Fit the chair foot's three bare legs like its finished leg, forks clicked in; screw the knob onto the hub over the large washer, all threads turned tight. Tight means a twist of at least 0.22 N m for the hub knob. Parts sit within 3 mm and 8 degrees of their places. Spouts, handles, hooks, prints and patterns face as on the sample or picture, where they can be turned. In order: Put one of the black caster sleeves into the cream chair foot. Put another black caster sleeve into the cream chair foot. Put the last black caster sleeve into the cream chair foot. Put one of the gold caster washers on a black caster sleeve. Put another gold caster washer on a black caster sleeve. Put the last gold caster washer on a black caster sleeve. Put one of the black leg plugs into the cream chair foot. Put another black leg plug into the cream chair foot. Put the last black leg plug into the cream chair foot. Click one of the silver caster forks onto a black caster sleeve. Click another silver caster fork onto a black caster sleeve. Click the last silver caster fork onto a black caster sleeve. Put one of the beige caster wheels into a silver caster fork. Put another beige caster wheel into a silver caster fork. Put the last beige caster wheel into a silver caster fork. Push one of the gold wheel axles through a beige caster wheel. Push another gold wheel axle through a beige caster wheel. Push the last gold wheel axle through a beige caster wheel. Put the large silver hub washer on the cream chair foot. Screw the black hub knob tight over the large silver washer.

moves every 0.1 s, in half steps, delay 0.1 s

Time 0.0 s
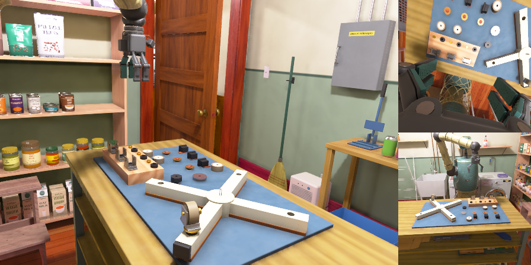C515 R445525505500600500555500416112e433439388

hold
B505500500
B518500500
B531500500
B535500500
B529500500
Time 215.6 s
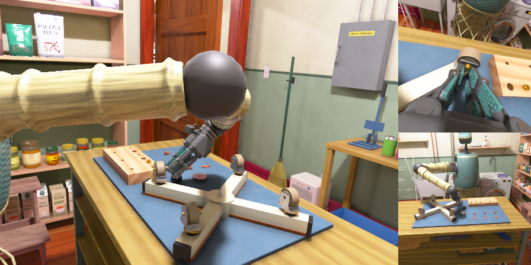C515 R484591474434570473462500593014e507514375

R488500497
R485500496
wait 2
R493500499
R499500503
R501500502
R501500502500500500514
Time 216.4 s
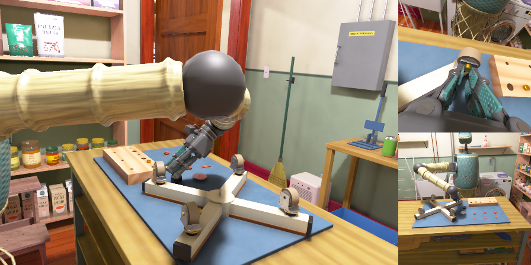C515 R484591474434570473462500593014e506514375

hold
hold
hold
hold
hold
R504492505501500497500
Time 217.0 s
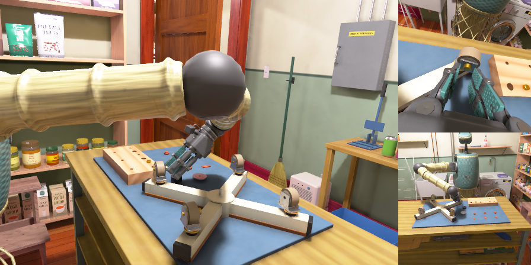C515 R484591474434570473462500593028e507514375

R509484509502500495500
R507478514504500489500
R501480520508500480500
R491486522511500472500
R483490524513500467500e493466490
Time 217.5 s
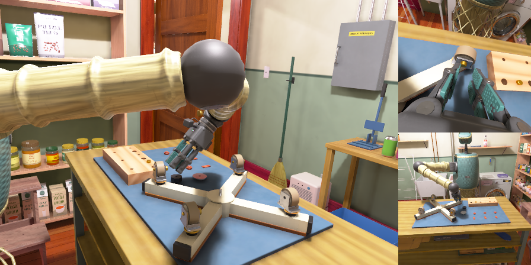C515 R485587478445580477462500593028e505508375

R478494524514500464500
R479496526516500465500
R479498526515500466500
R479498526514500464500
R479498526514500464500e490462507
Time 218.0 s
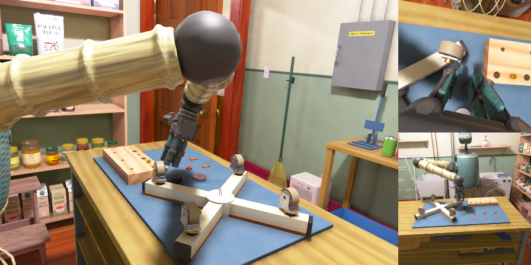C515 R479586485474596489462500593028e503497375

R479496526516500465503e490466507
R479498526515500466500e489464514
R479498526515500466500
R479498526514500464500
R479498526514500464500
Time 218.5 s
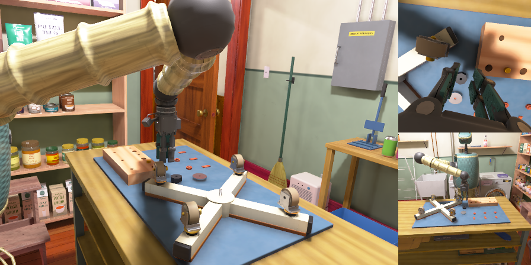C515 R474586492507600503462500593031e499486381

R478498524515500466500e484464539
R478498524515500466500e484470544
R479498526516500463500e483470551
R477498527514500464500e481472561
R477498527514500464500e481478565
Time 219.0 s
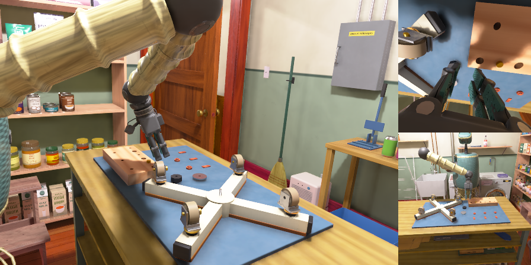C515 R468586498539591516462500592031e494477394

R479500526514500464500e479482570
R478500524515500466500e477488576
R477500525515500466500e476492583
R477500525514500464500e472498589
R478502524514500464500e468502594
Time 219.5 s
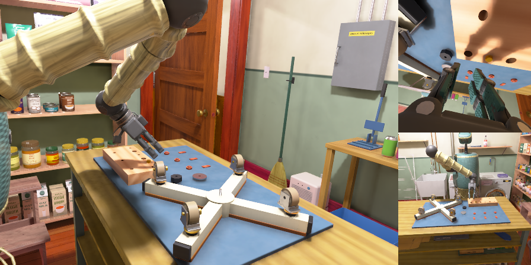C515 R462586505566570527462500592031e488474416

R478504524514500464500e465508597
R478506524514500464500e461514602
R479512521514500464500
R481514520513500467500e439508608
R486520516510500475500e430496599
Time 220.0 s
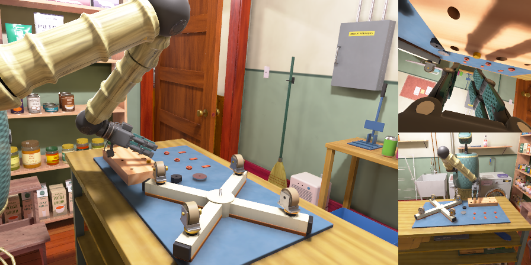C515 R457589511584541535462500592031e476477443

R489524510507500483500e435492581
R495524504503500492500e449492556
R498518501e467494534
R499510498
R500502500500500500500
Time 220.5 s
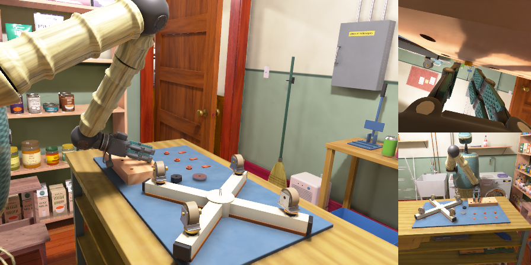C515 R455594513587533536462500592031e465475457

R500500500
hold
hold
R500504500
R500506500
R500508500
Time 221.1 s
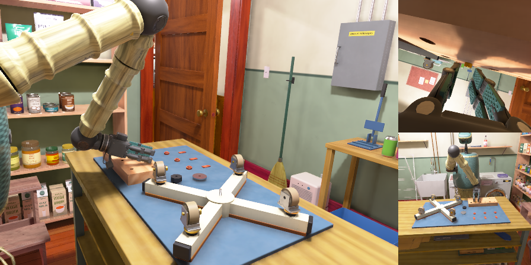C515 R455594513587533536461500592031e465476457

R502506499
R502504499
hold
hold
R500500500500500500469
hold
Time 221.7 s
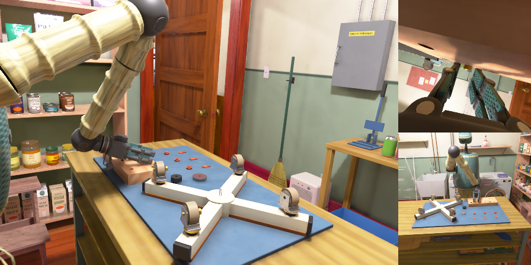C515 R456595512587533536461500592031e465477458

hold
hold
hold
hold
R498488501
R498474501
